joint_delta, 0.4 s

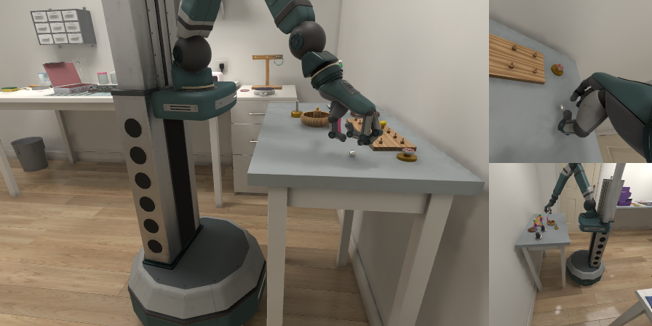R joints 28 25 120 -2 0, 528 -237 827, 0 0 -100, 88 -47 0, 13, tips 17 27 106, 18 67 107, 6 43 74. Torso joints 526. Base. Camera 477 -845 1033, -27 88 -39, 96 28 -3

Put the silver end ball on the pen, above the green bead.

R499517495488501501t500500500i500500500m500500500 B500500500
